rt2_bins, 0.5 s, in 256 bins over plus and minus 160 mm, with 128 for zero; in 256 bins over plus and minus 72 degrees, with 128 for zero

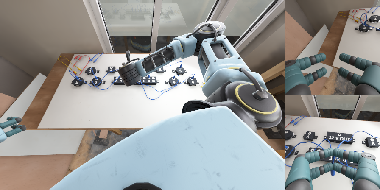R 479 -167 156, 68 -27 -69, -38 -93 -1, 0, tips 19 -4 109, 19 8 107, -19 6 108, -19 -6 108. L 460 395 182, 78 0 -62, -18 -95 -23, 26, tips 19 21 109, 19 -21 109, -19 -21 109, -19 21 109. Base. Head -30 61. Camera 108 -32 575, 41 -24 -88, -51 -86 0

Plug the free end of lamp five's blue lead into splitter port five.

0 134 87 139 109 84 132 255 128 130 127 128 126 126 128 125 126 128 131 126 128 128 128 128 128 128 197 128 128 128 128 128 128 128 128 128 128 128 128 128 128 128 128 128
